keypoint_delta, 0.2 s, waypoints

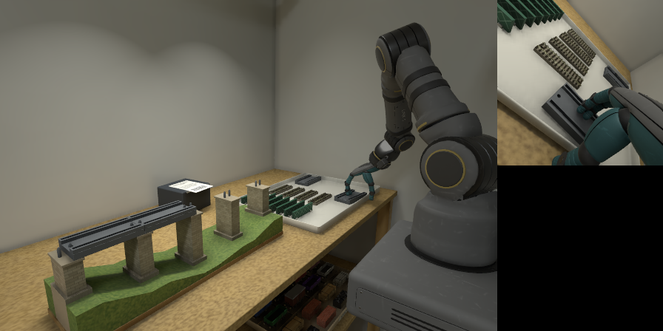R 353 314 927, 2 100 -3, -67 3 74, 64, tips 12 1 104, 18 77 105, 3 77 105. Base. Camera 1181, 0 23 97, 100 1 0

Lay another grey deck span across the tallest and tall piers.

R497500504502500498496500504t500500500i500500500m500501500 B500500500
